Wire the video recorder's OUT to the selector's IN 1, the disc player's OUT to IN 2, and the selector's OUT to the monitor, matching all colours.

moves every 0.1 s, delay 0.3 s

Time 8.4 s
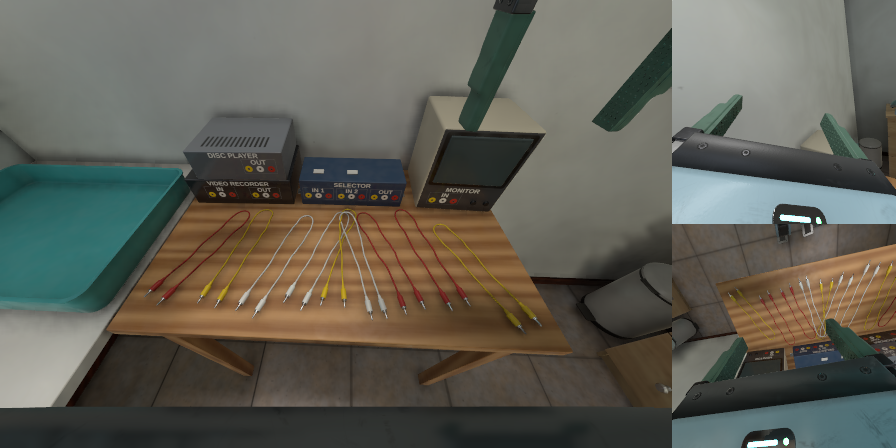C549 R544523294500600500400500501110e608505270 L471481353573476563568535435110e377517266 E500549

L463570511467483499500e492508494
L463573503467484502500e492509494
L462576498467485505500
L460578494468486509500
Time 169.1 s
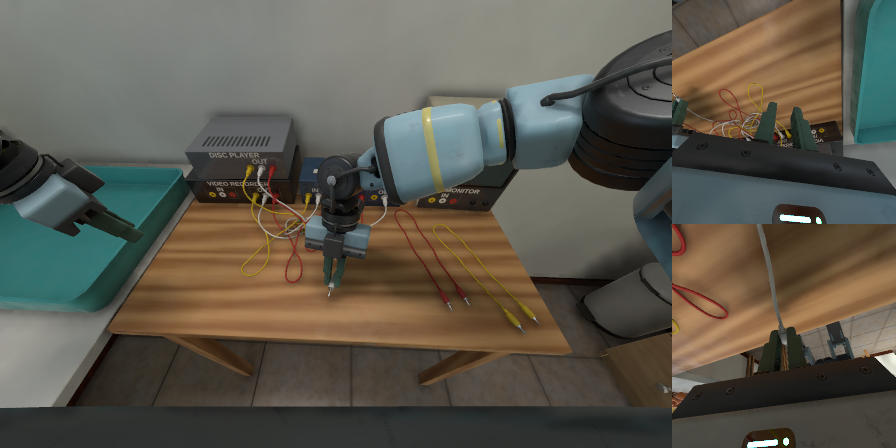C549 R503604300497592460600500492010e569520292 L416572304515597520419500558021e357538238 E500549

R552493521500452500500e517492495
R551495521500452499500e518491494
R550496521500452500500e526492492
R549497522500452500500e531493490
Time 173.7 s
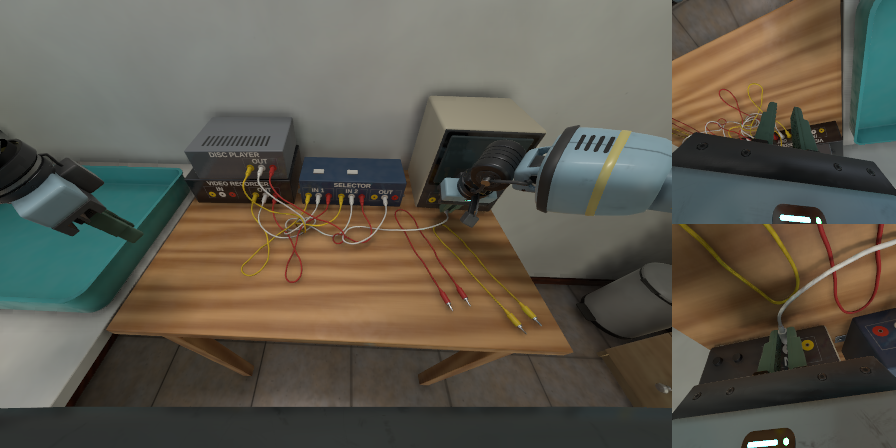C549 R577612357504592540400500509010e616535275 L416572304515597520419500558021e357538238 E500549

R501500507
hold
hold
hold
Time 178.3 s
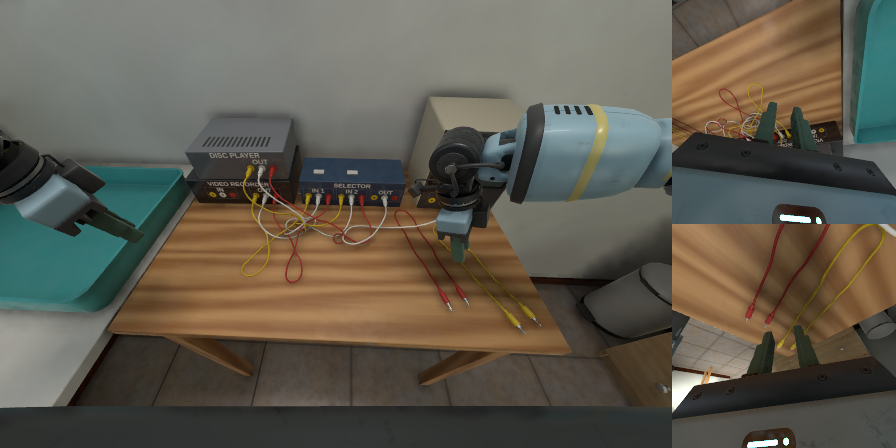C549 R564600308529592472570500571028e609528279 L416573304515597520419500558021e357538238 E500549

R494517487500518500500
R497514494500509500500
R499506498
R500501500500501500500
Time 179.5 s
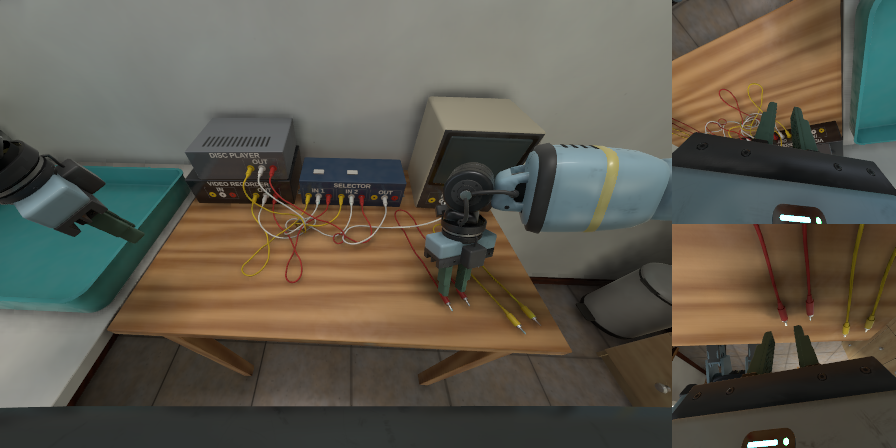C549 R559610296509591461597500523028e614534276 L416572304515597520419500558021e357538238 E500549

R500514500
R500510500
R500506500
hold
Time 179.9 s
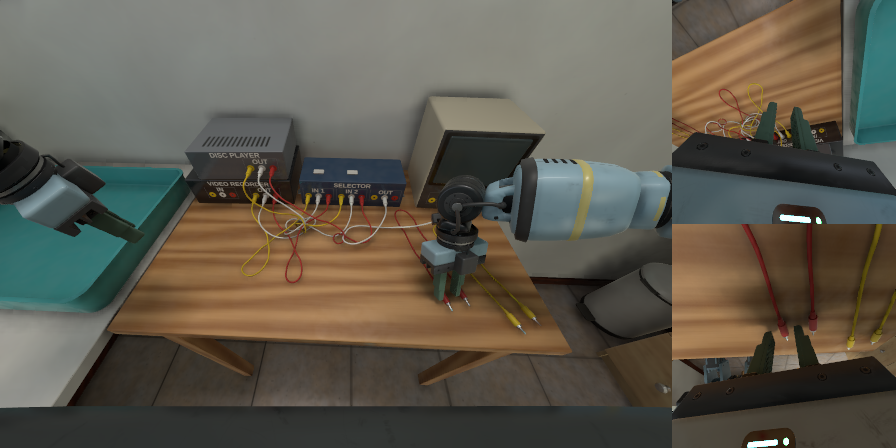C549 R559618297509591461597500523028e613538278 L416572304515597520419500558021e357538238 E500549

hold
R500502500500500500472
hold
hold
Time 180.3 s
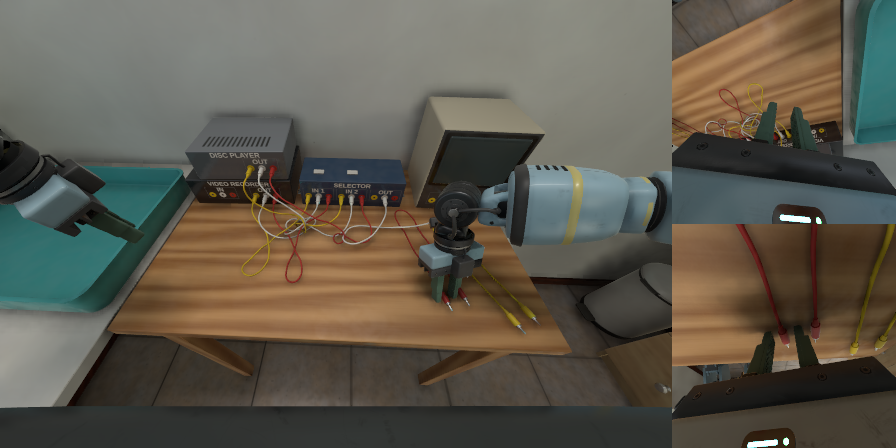C549 R559620297510591461597500523028e613539278 L416572304515597520419500558021e357538238 E500549

hold
hold
hold
R499497499
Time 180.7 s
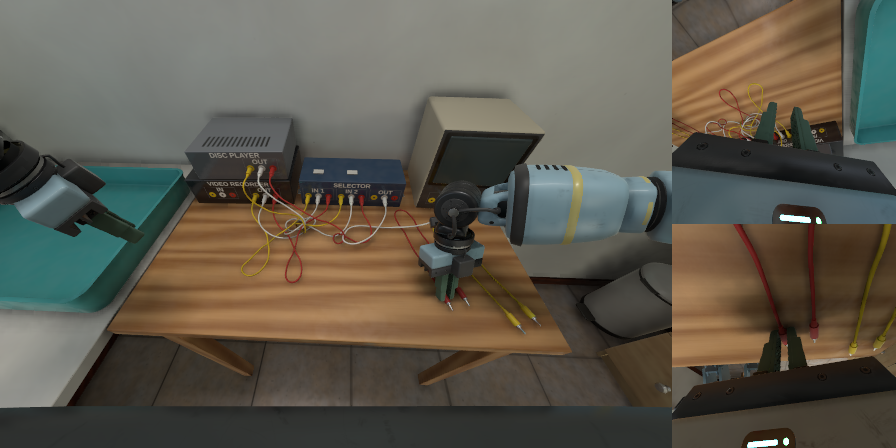C549 R560620297510592461597499523010e613539278 L416573304515597520419500558021e357538238 E500549

R499487500500498500500
R499475507500489500500
R498467516500477500500
R496469524500466500500
R495476528500459500500
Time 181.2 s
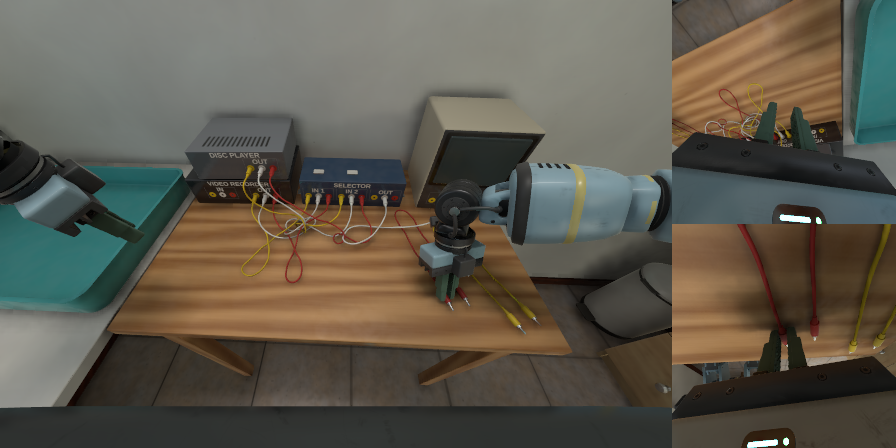C549 R559617297511592461597500526010e612537278 L416572304515597520419500558021e357538238 E500549

R495484530500456500500e474488514
R494490531500455500500e477489512
R494494530500454500500e481493509
R493496530501454500500e485493506
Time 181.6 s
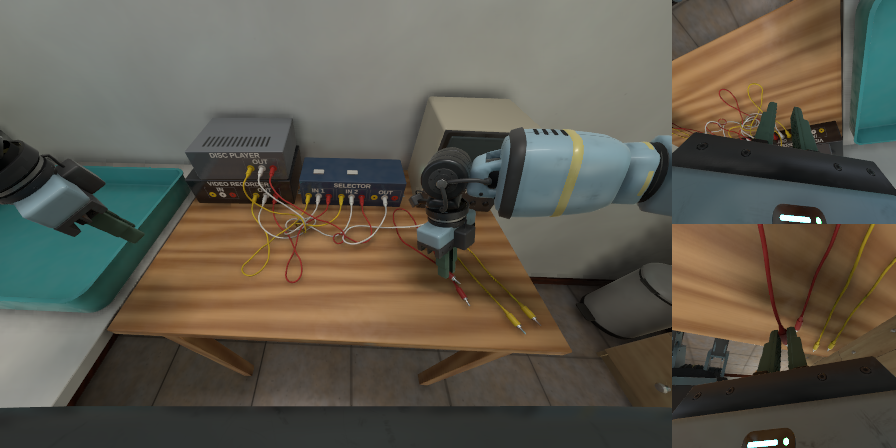C549 R558606306526591469576500565010e606532282 L416572304515597520419500558021e357538238 E500549

R492498530501455501500
R491500530500455501500
R489501531500454500500
R489502530500454500500
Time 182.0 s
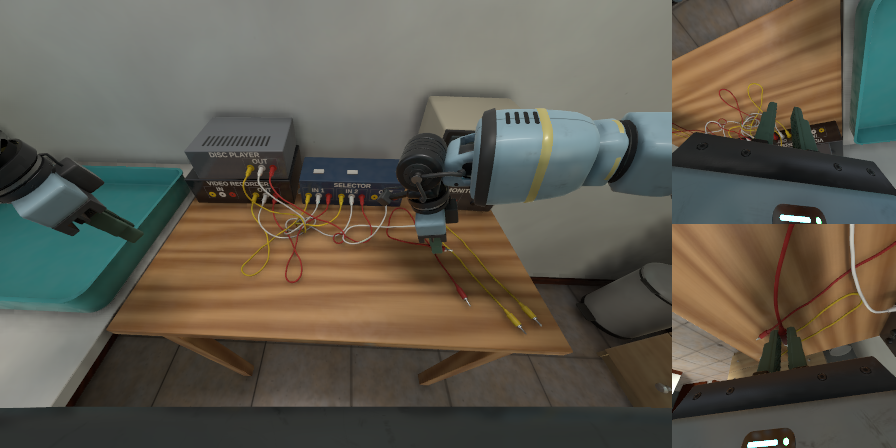C549 R555602320541591496511500599010e596528286 L416572304515597520419500558021e357538238 E500549

R489503530500455501500e504499498
R488505530500455501500e507500497
R487507531501455501500e507505498
R487509532501456501500e507506498
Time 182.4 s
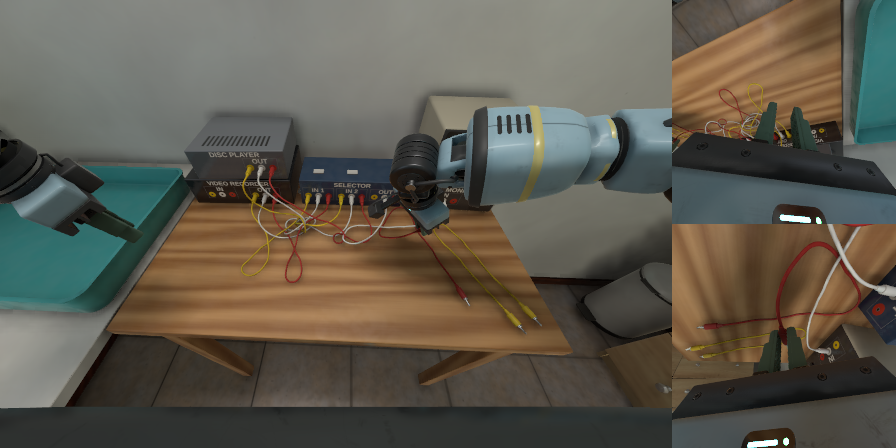C549 R551602332536591519453500588010e596528287 L416572304515597520419500558021e357538238 E500549

R489512532500460500500
R490513532501466500500
R493514527501476501500
R496512521500487500500
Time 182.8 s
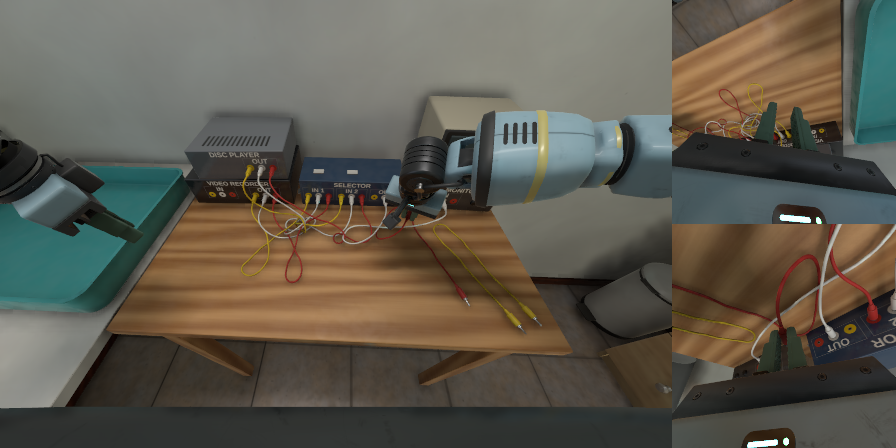C549 R545605347514591538406500534010e598530286 L416572304515597520419500558021e357538238 E500549

R499508513500495500500
R499504505
hold
hold
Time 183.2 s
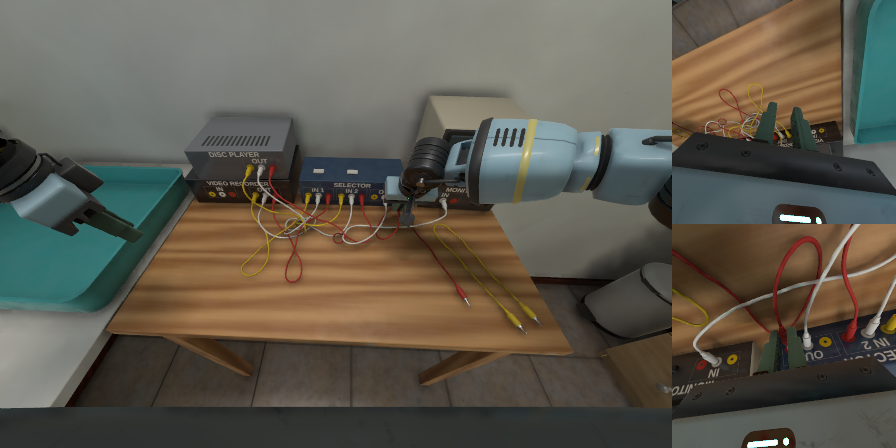C549 R543611358502591541400500505010e596535287 L416572304515597520419500558021e357538238 E500549

hold
hold
hold
hold
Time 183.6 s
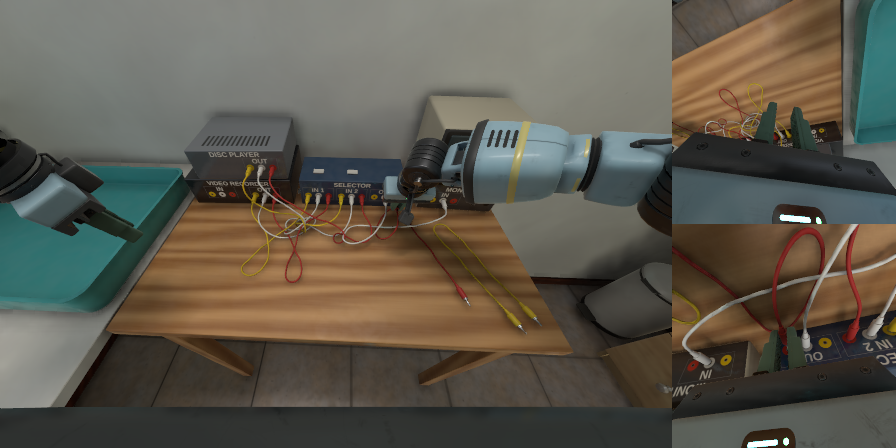C549 R543611358502591541400500504010e596535287 L416572304515597520419500558021e357538238 E500549

R501500503
R502501506
R501501506
R500501505
R500500504
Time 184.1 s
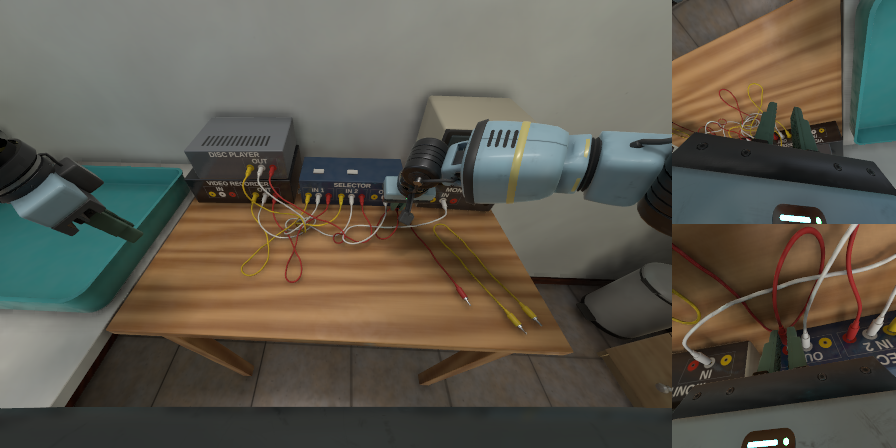C549 R543611359502591541400500505010e596535287 L416572304515597520419500558021e357538238 E500549

R501500505
R501501507
R500501507
hold
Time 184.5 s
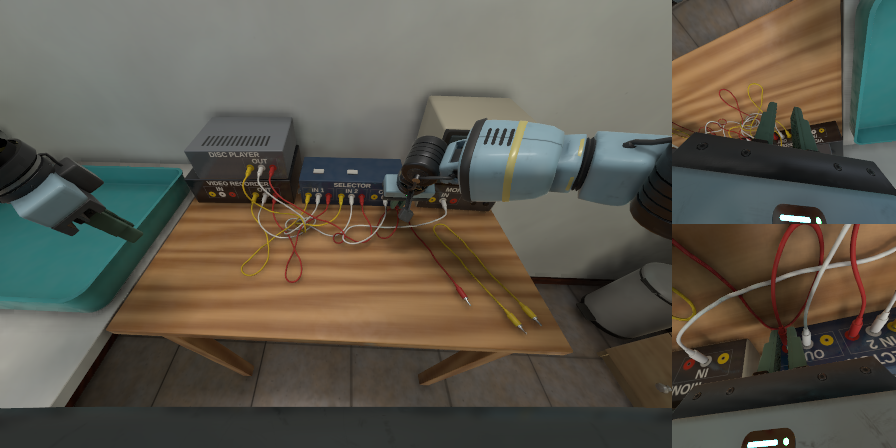C549 R543611361502591541400500505010e595536288 L416572304515597520419500558021e357538238 E500549

hold
R500501503
hold
R500501504
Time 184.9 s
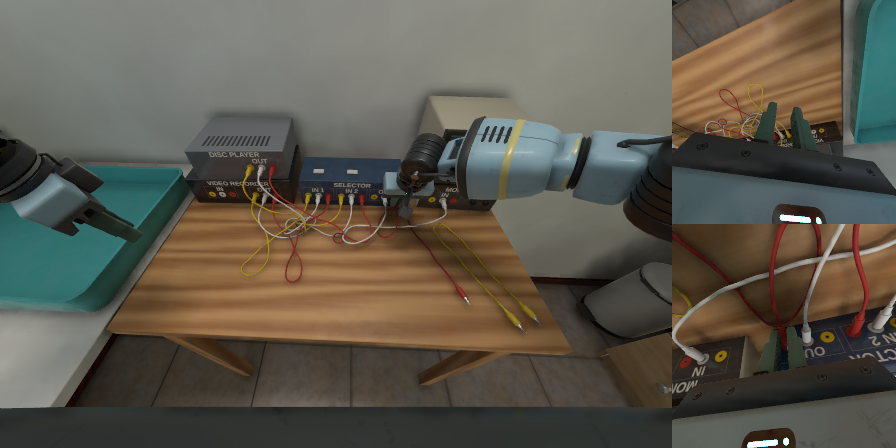C549 R543611363502592540400500505010e594537289 L416572304515597520419500558021e357538238 E500549

R500501507502500500500
R500501510503500500500
R501502513505499500500
R501502514507499500500
R501502513507500500500
hold
R501501513500500500500
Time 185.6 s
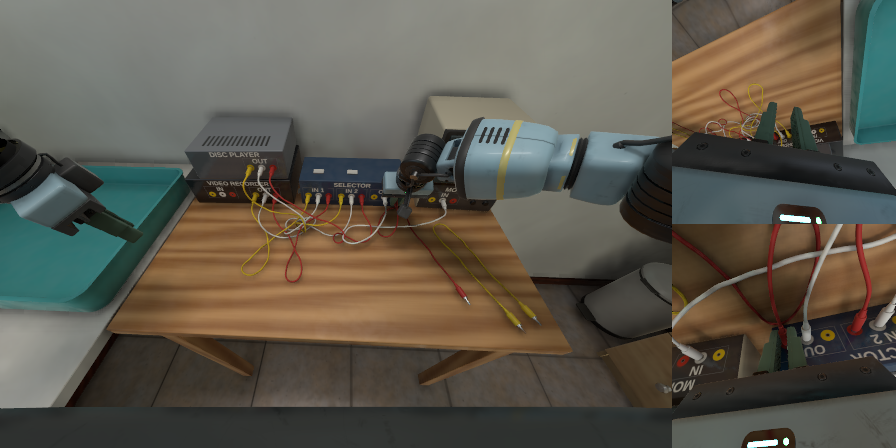C549 R543612364502590543400500504010e594537289 L416572304515597520419500558021e357538239 E500549

R501500513497500500500
hold
hold
R501501513503499501500
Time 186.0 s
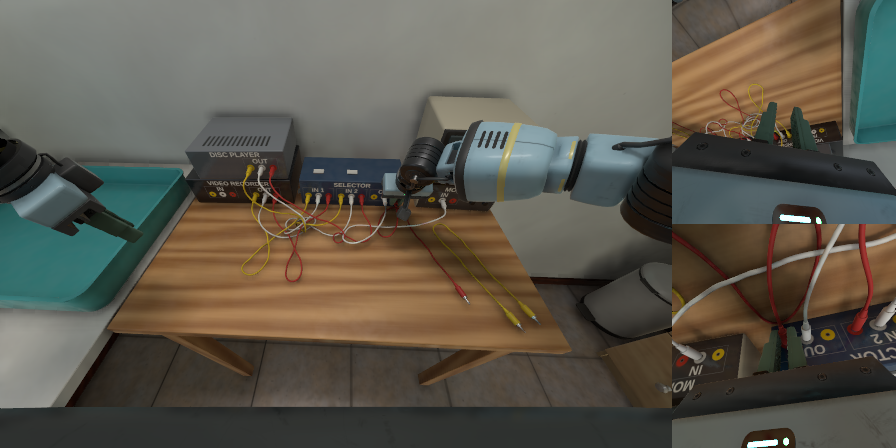C549 R543612365502590543400500505011e594537290 L416572304515597521419500558021e357538239 E500549

hold
hold
R500500508503500500500
R500500504502500500500
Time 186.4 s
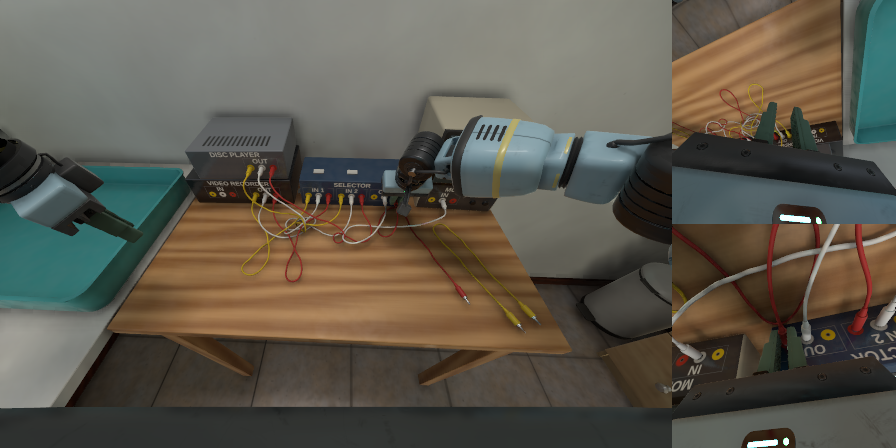C549 R543612365502592539400500505010e593538290 L416572304515597521419500558021e357538239 E500549

R500500501
R500500499
R500500498
hold
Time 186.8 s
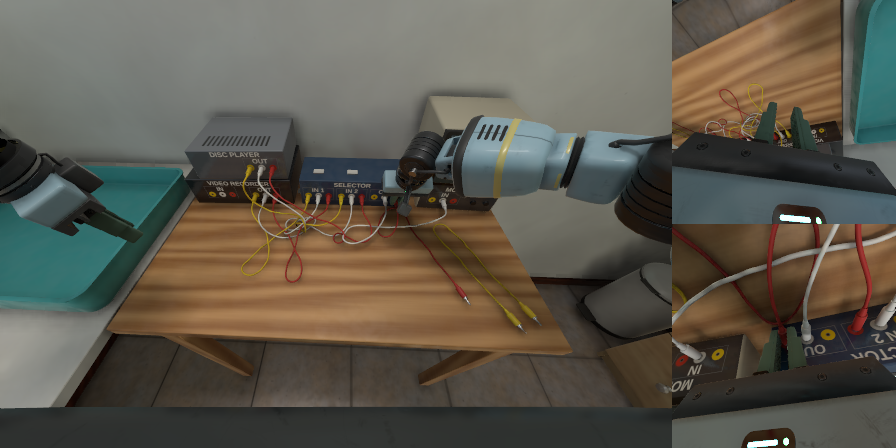C549 R543611364502592540400500505010e593537289 L416572304515597520419500558021e357538238 E500549

hold
R499500498500500500510
hold
hold
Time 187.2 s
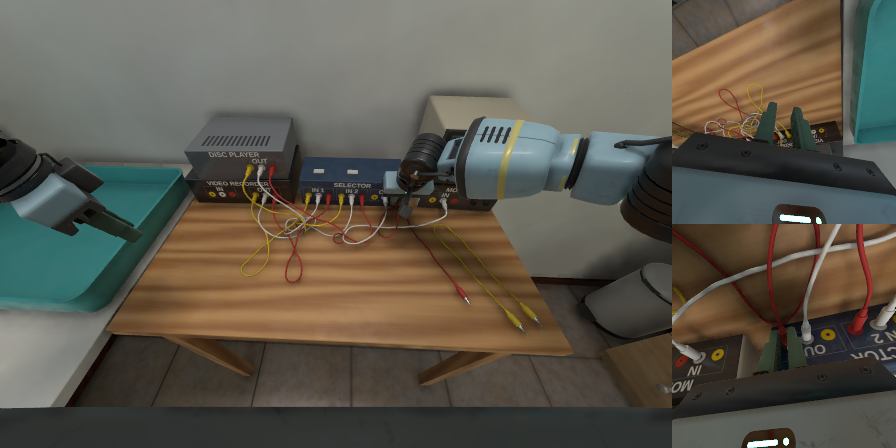C549 R544611364502591541400500505010e594537288 L416572304515597520419500558021e357538238 E500549

hold
R501499499
R502490494499502500500
R503481487499507500508
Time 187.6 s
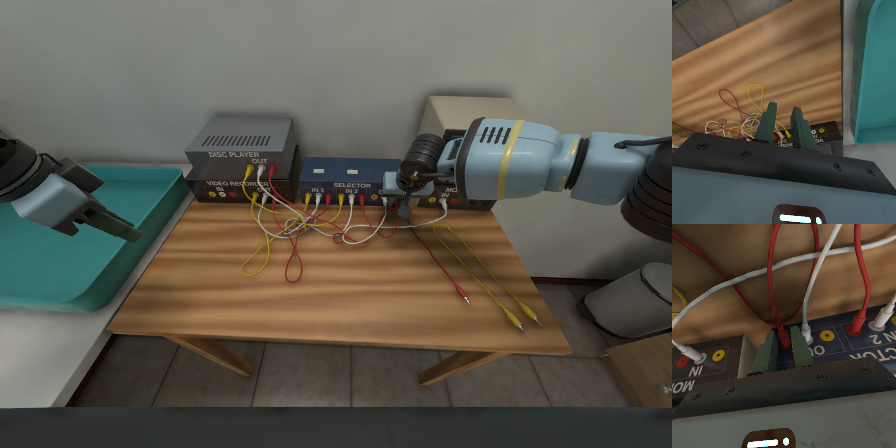C549 R543611364502591541400500505020e594537289 L416572304515597520419500558021e357538238 E500549

R508476477500521500500e506479495
R515476468500535500500e505476495
R519480463499544499500e502480495
R520487463499548499500e498486498
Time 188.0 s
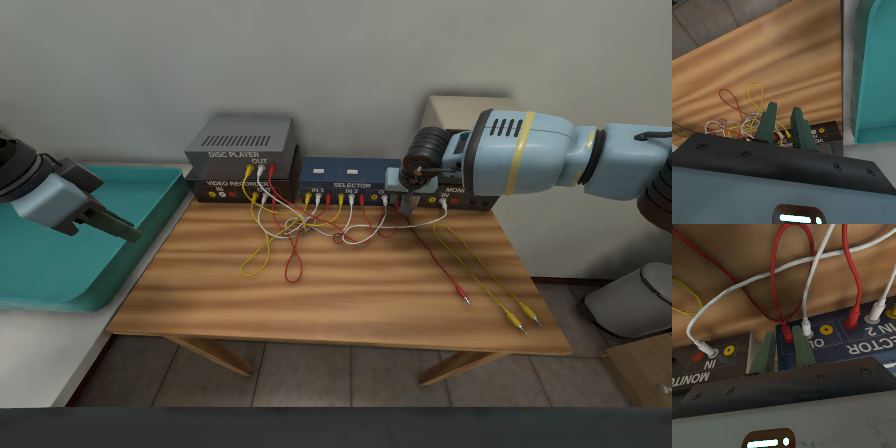C549 R545605358508591540402500519028e596532287 L416572304515597520419500558021e357538238 E500549

R520493463499549499500
R519495464500549500500
R518498463499550500500
R518499463499550499500
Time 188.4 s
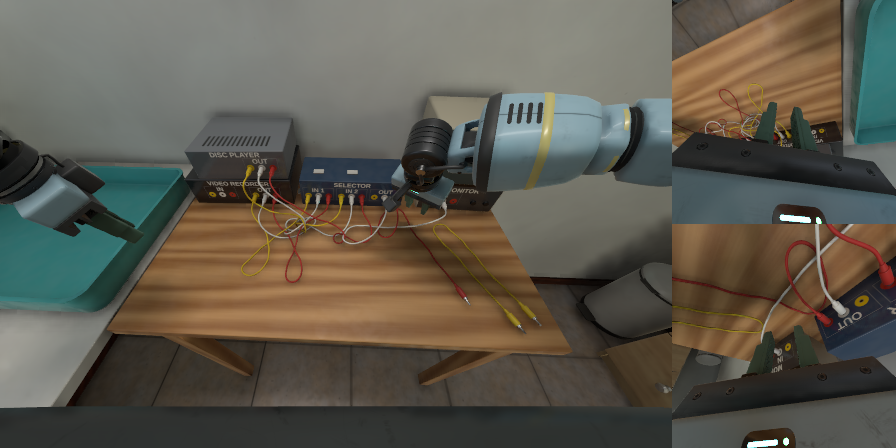C549 R553598342531591527435500576028e597526286 L416572304515597520419500558021e357538238 E500549

R517500463499549499500e506500497
R515502463499549500500e512501494
R514503463500549500500e518503491
R513504463500549499500e521505489
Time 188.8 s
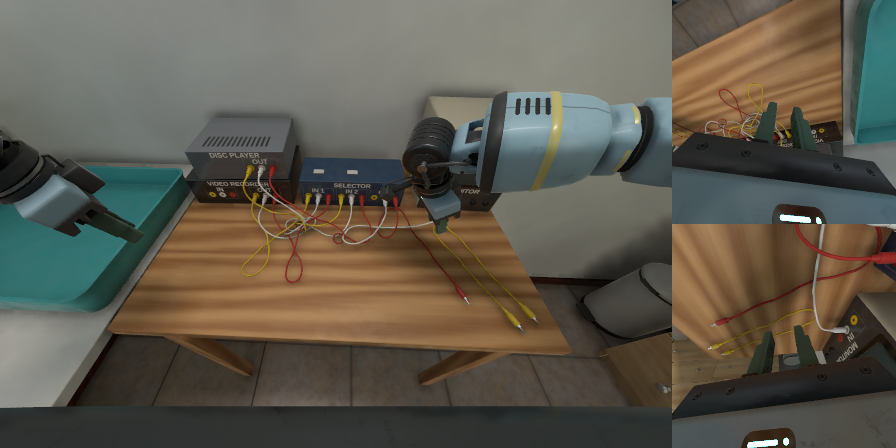C549 R560598326541591499503500600028e599526284 L416572304515597520419500558021e357538238 E500549

R513506464499549499500e525507486
R511509465499548500500e529508482
R509512470500542500500e528508481
R508516474499535500500e523510483
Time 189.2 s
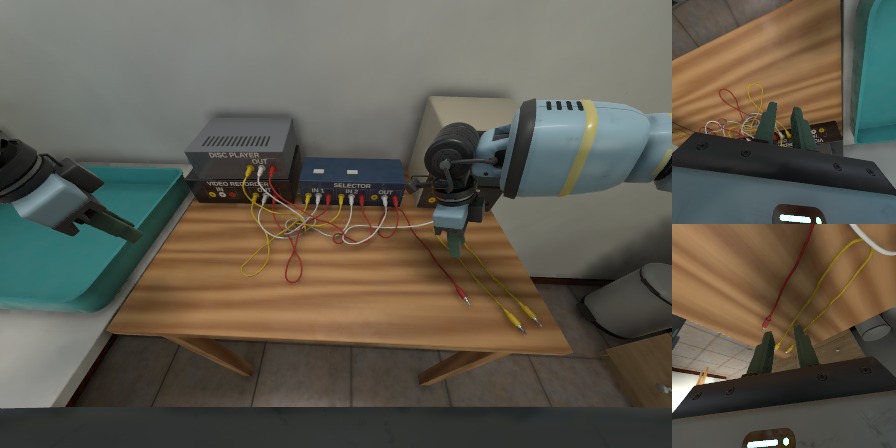C549 R566599310530591472568500573028e608527280 L416572304515597520419500558021e357538238 E500549

R505517483499524500500
R502516491500513500500
R500510496500505500500
R500503499500502500500
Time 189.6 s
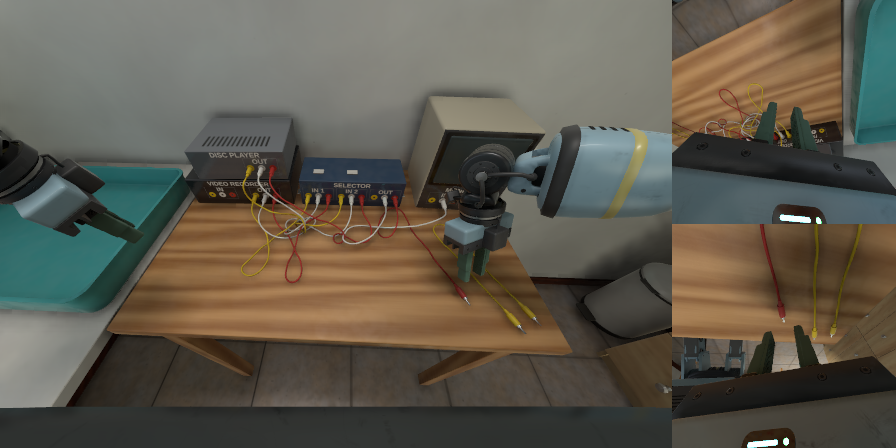C549 R569606300512591461596500529028e618531273 L416572304515597520419500558021e357538238 E500549

R500500500
hold
R500501500500499500500
R500503501500497500500
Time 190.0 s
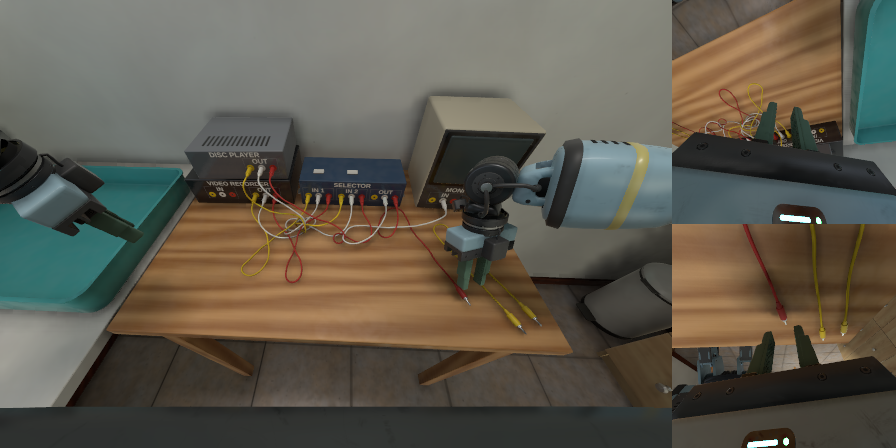C549 R570608299510591461597500524028e619533272 L416572304515597520419500558021e357538238 E500549

R500507501500495500500
R501514501500494500500
R501520501500494500500
R500520500500496500500
R500517500500498500500
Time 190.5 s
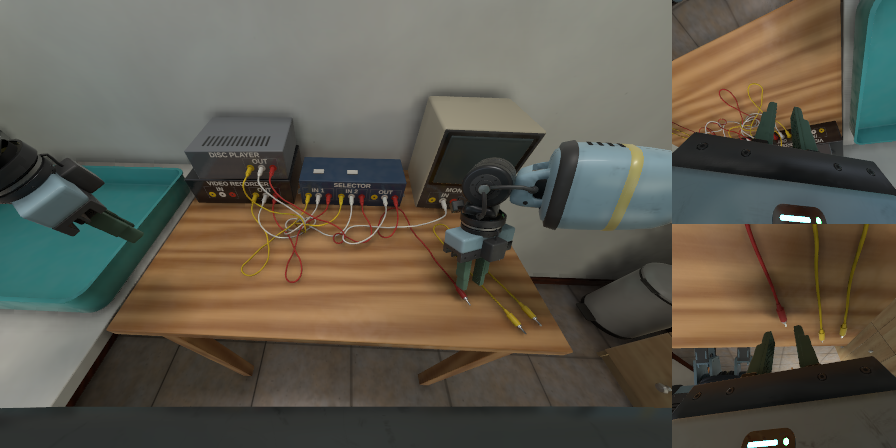C549 R570610299511591461596500528028e618533273 L416572304515597520419500558021e357538238 E500549

R500513500
R500509500
R500504500
hold
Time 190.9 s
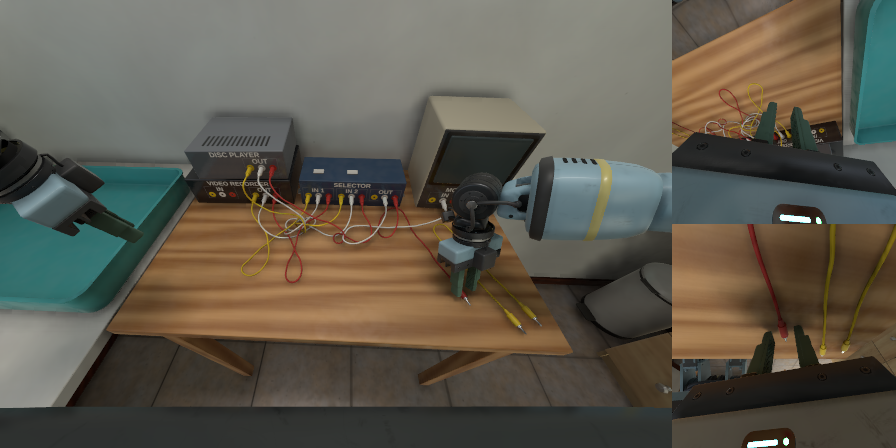C549 R570619299514591461594500534028e617538275 L416572304515597520419500558021e357538238 E500549

hold
R500503500500500501471
hold
hold
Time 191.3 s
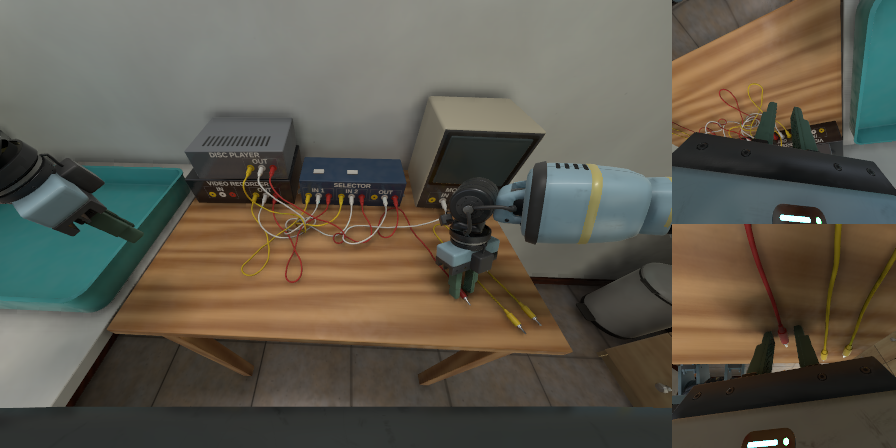C549 R570620299514591462594500534028e616538275 L416572304515597520419500558021e357538238 E500549

hold
R498501499500499501500
R499492500500498501500
R501480503500494500500e500488499
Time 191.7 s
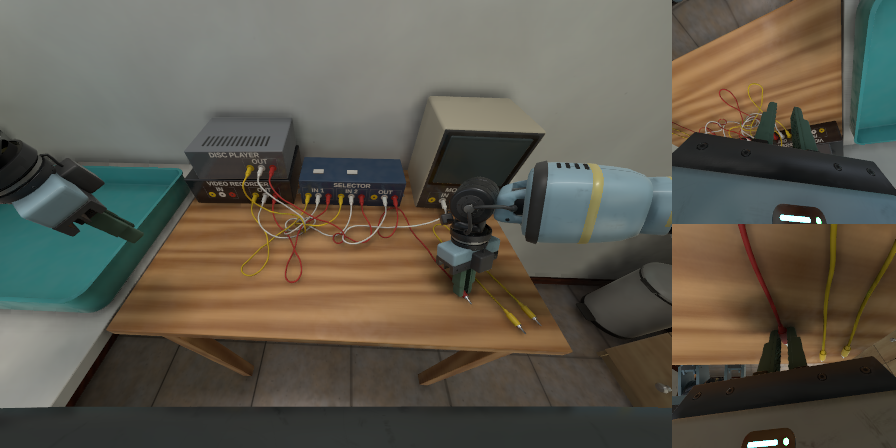C549 R570620300514591462594500534011e617538275 L416572304515597520419500558021e357538238 E500549

R506469512500481500500e495481502
R509465520500468500500e491479504
R511471527500459500500e490482505
R512481530500454500500e491489505
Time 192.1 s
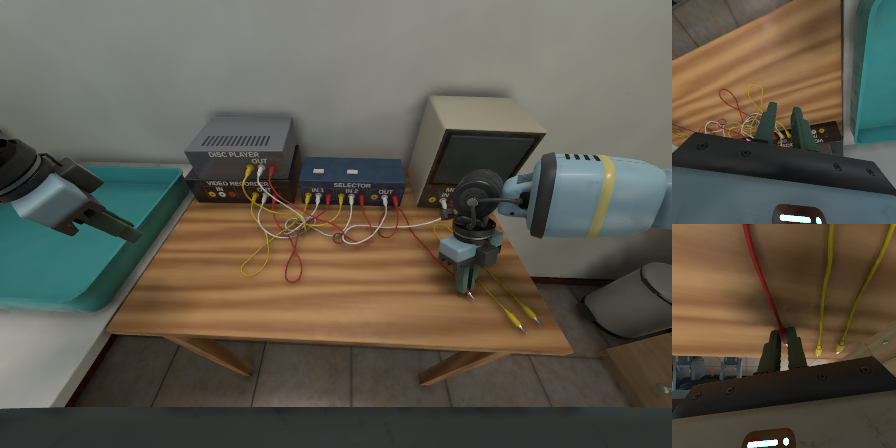C549 R571612301519592464589500546010e616533275 L416572304515597520419500558021e357538238 E500549

R511489531500452500500e494492503
R511493530501452500500e499492499
R510496530501452500500
R509499530500452500500
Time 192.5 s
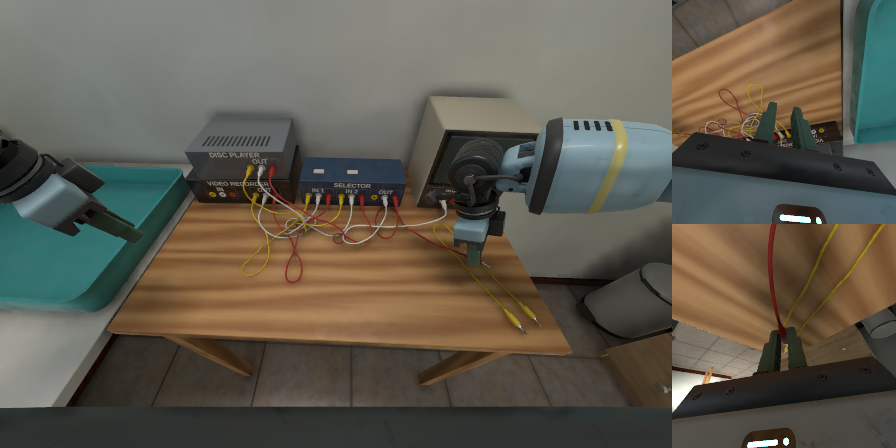C549 R576603314537591482542500591010e613528277 L416572304515597520419500558021e357538238 E500549

R508501530500452501500
R507502530500452501500e514500488
R506503530501452501500e514499487
R505505530501452500500
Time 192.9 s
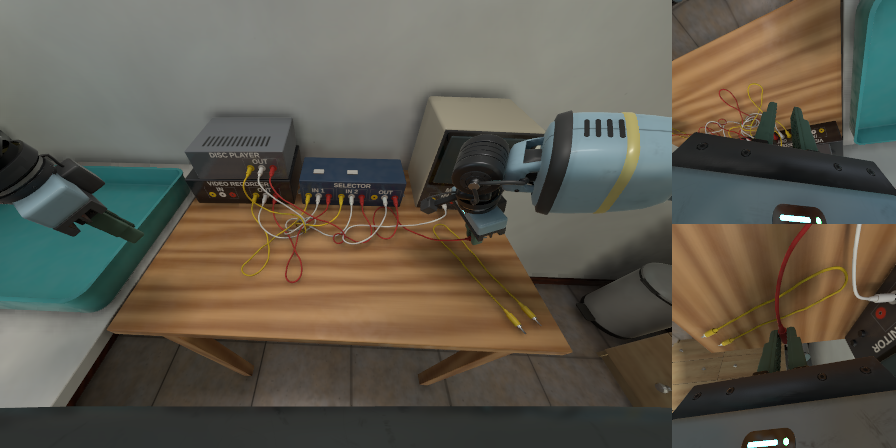C549 R579602325540591507482500598010e614527275 L416572304515597520419500558021e357538238 E500549

R505507531501453500500
R504510532501454501500
R504513533501460501500
R504515532501468500500e498509504
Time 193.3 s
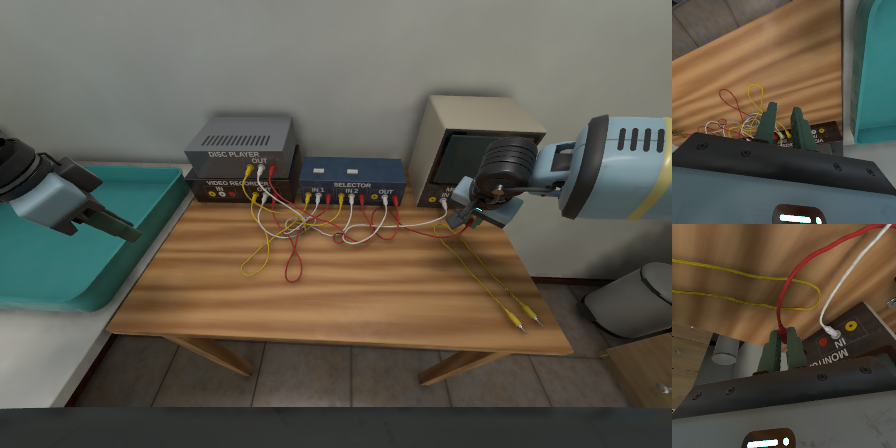C549 R583604340523591534417500556010e621528269 L416572304515597520419500558021e357538238 E500549

R502514526500480500500
R501511518500490500500
R500507509
R500502503
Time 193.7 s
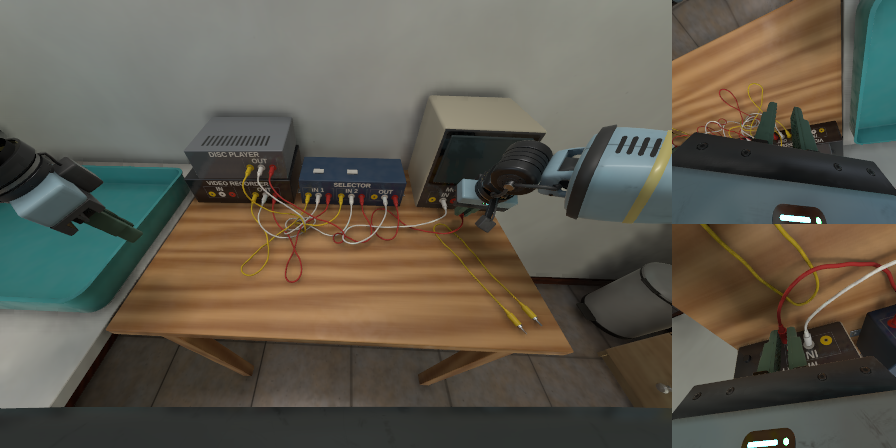C549 R584609352505591541401500514011e622532268 L416572304515597520419500558021e357538238 E500549

hold
hold
R501501502
R502501504
R501500504
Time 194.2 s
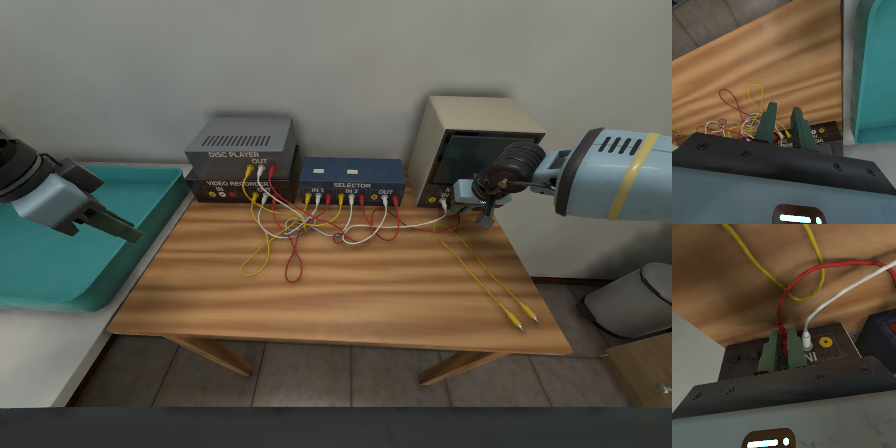C549 R584611355503591541400500509011e620534271 L416572304515597520419500558021e357538238 E500549

R501500504
R500500504
R500500505
R501500507
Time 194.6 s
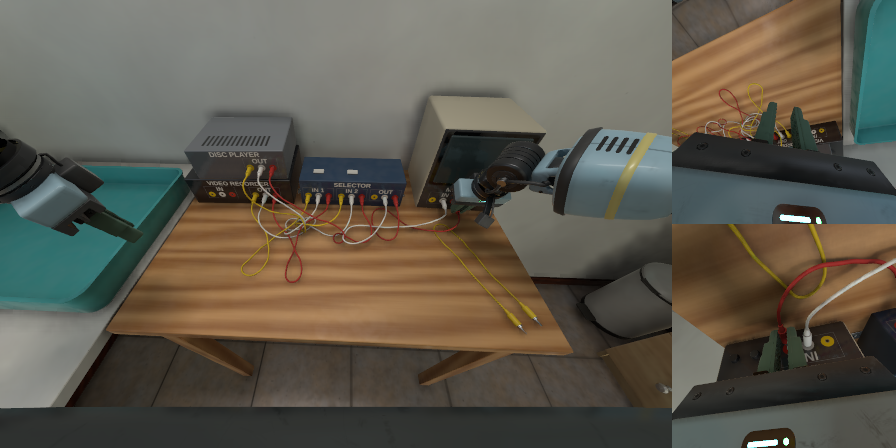C549 R585612356503591540400500509011e620534271 L416572304515597520419500558021e357538238 E500549

R501500508
R501502507
hold
hold
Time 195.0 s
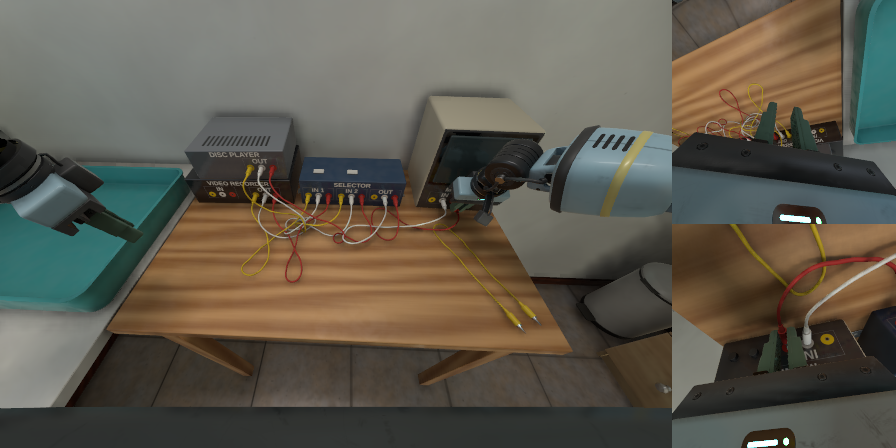C549 R585611358503591540400500509010e619535273 L416572304515597520419500558021e357538238 E500549

hold
R501502505501500499500
R501502509503500499500
R501502512505500500500
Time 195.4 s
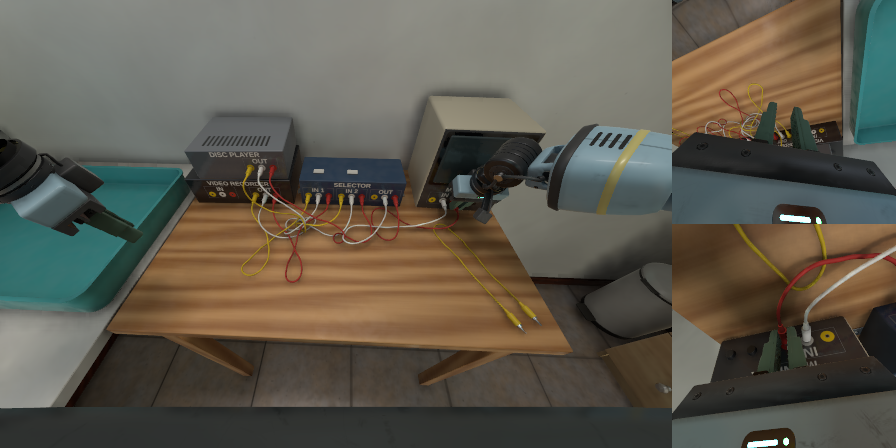C549 R585611359503591540400500509010e618535273 L416572304515597520419500558021e357538238 E500549

R501503513506500500500
R501502511505500500500
R502502512
R502502512501500500500
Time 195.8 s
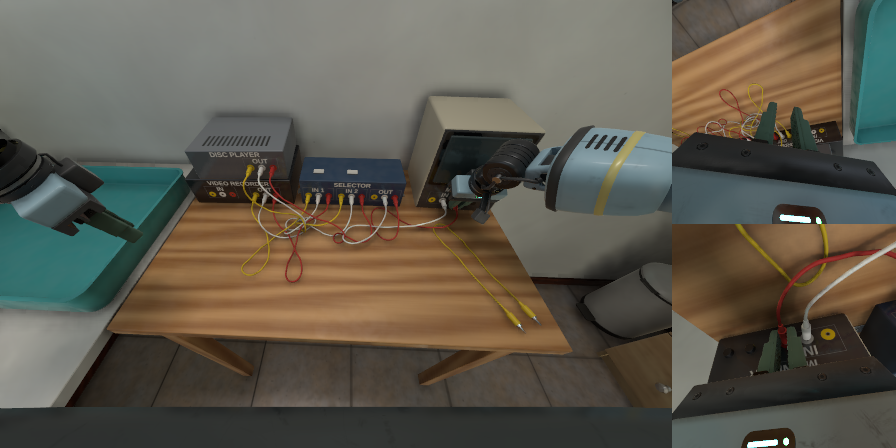C549 R585612361504590543400500509011e618535274 L416572304515597520419500558021e357538239 E500549

R502501512498500500500
hold
hold
hold
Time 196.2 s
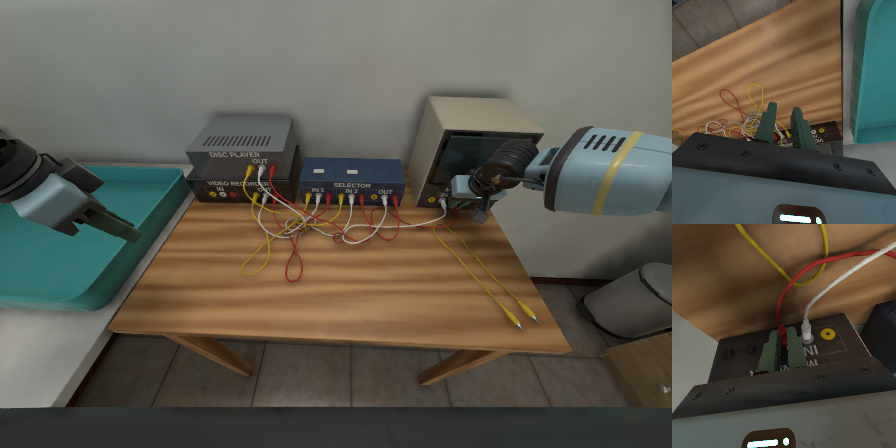C549 R585612361504591542400500509011e618536275 L416572304515597521419500558021e357538239 E500549

R501501507502500500500
R501501503501500500500
R500501500
R500501498
hold
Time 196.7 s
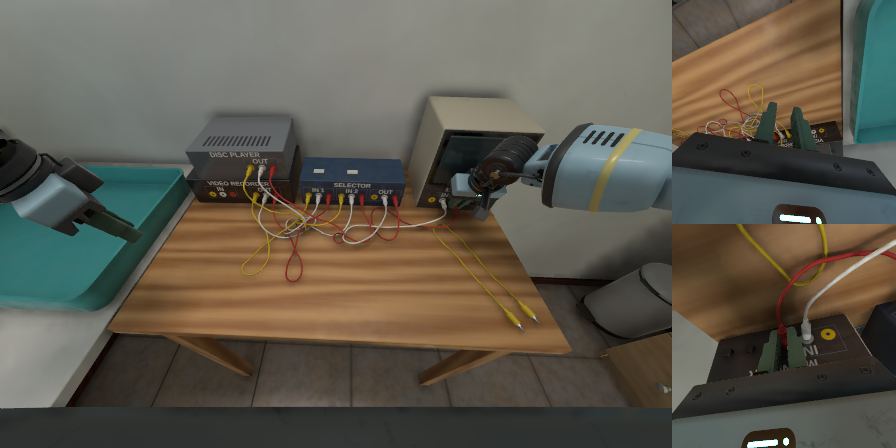C549 R585612361504592540400500509010e617535275 L416572304515597520419500558021e357538239 E500549

R499501498
hold
hold
R500500497499499500510
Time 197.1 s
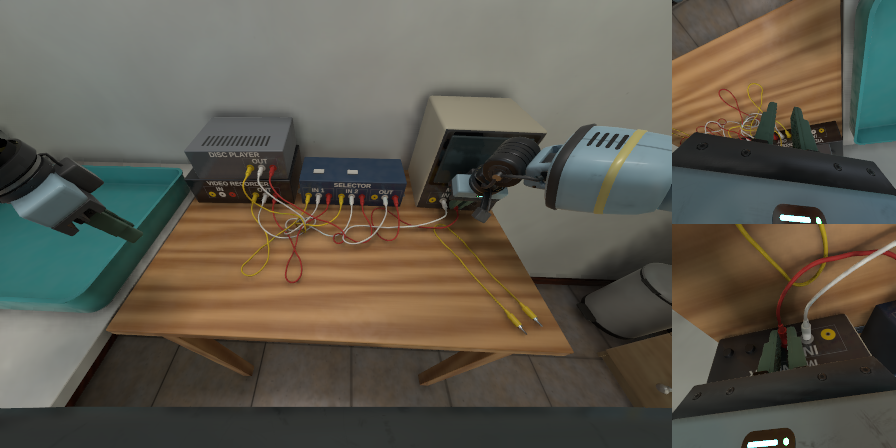C549 R585611360504591541400500509010e618535273 L416572304515597520419500558021e357538238 E500549

hold
hold
hold
hold
hold
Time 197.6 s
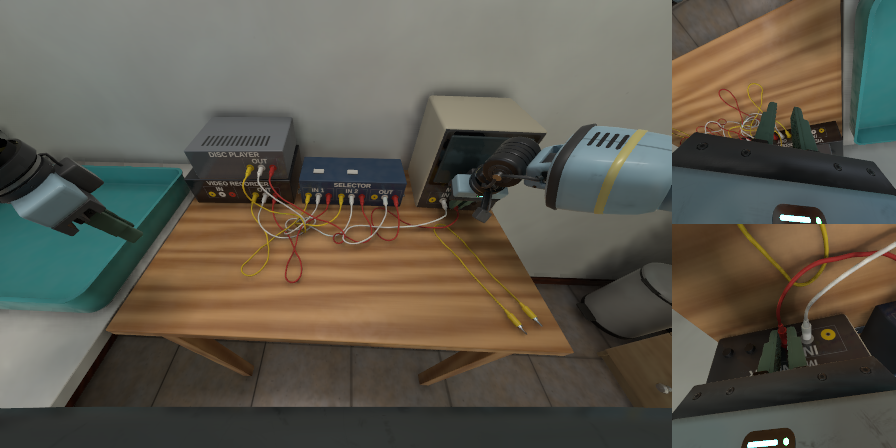C549 R585611360504591541400500508010e618535273 L416572304515597520419500558021e357538238 E500549

R500500500
hold
R500496497500502500500
R500487492500504500500
